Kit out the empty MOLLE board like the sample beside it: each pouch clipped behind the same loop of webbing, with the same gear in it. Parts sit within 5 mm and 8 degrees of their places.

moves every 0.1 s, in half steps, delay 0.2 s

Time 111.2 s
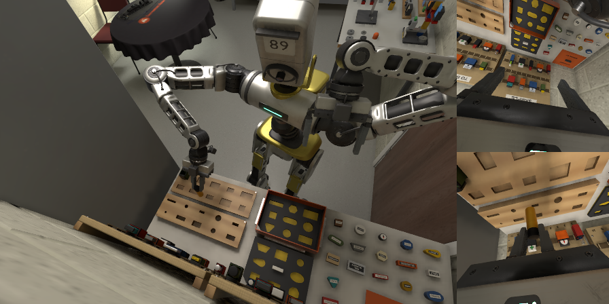C557 R441706338481585451593500464023e414635422 L549629326485585449596500472110e625601340

R439516578e516548620
R439516578e528546618
R443516572
R453516558
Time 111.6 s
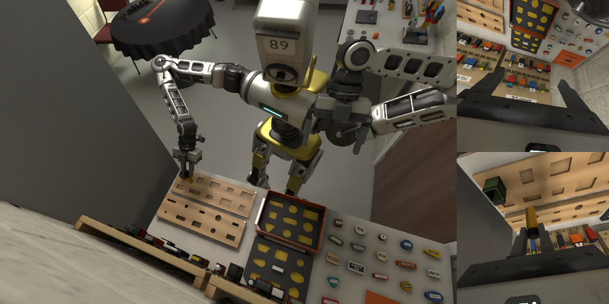C557 R427710355481585451593500464023e415643448 L549629326485585449596500472110e625601340

R468516539
R485510518
R498502505
hold
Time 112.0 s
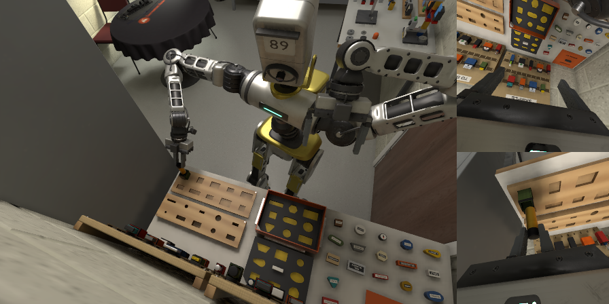C557 R417713368481585451593500464023e422649465 L549629326485585449596500472110e625601341

hold
hold
R499510498
R499526498
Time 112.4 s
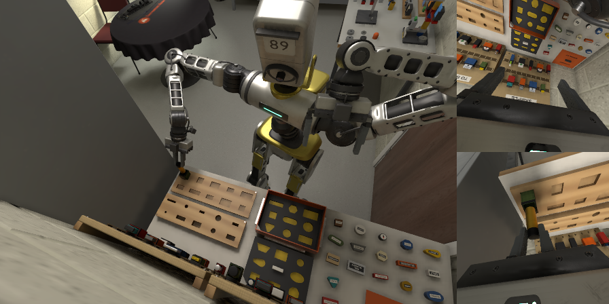C557 R417714369481585451593500464023e422650466 L549629326485585449596500472110e625601341

R500550500
R500564500
R500550500
R501528502
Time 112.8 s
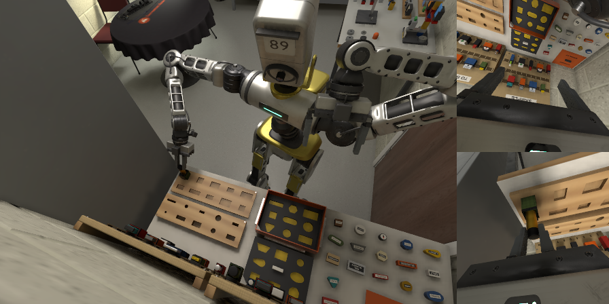C557 R417722369481585451593500464023e421650464 L549629326485585449596500472110e625601341

R501512502
hold
hold
R500502500498500501523
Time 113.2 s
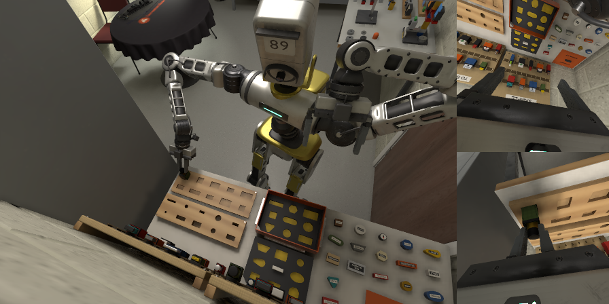C557 R417727369481585451593500464023e420651461 L549629326485585449596500472110e625601341

R500506500
R500510500496500501500
R499512498493500505500e505512507
R497526497486500507500e505520507 Le498502501
